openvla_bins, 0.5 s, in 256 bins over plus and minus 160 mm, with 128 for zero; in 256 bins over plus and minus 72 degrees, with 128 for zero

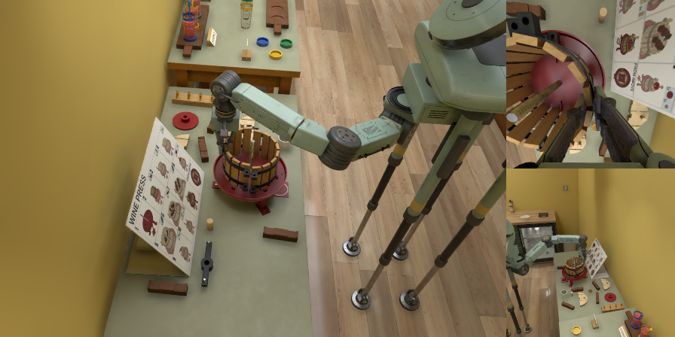R -91 -71 1369, -6 66 75, -100 -6 -2, 12. Base. Camera 1180, 6 -66 -74

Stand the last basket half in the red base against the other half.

128 134 135 128 129 127 0 128 128 128
